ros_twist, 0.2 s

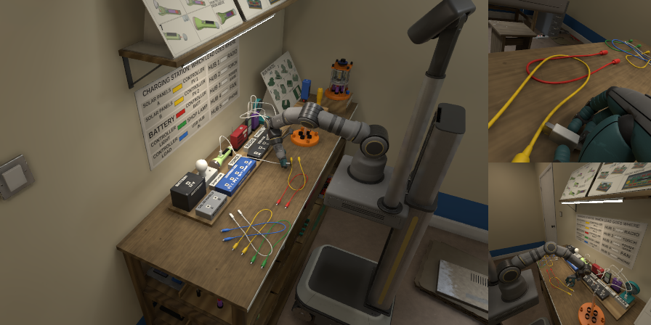R 421 -40 -1, -35 -13 -93, -36 93 0, 8, tips 15 25 90, 15 54 91, 5 36 62. Base. Camera -6 1222 1002, 37 -71 -60, -89 -46 0

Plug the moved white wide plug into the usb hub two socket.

twist: {linear: {x: 0.000, y: 0.000, z: 0.000}, angular: {x: 0.00, y: 0.00, z: 0.00}}
gripper: {position: 0.007}
thumb: {thumb_x: -0.001, thumb_y: 0.012, thumb_z: 0.001}
index: {index_x: -0.002, index_y: -0.010, index_z: 0.001}
middle: {middle_x: 0.000, middle_y: 0.000, middle_z: 0.000}
cmd_vel: {linear: {x: 0.000, y: 0.000}, angular: {z: 0.00}}
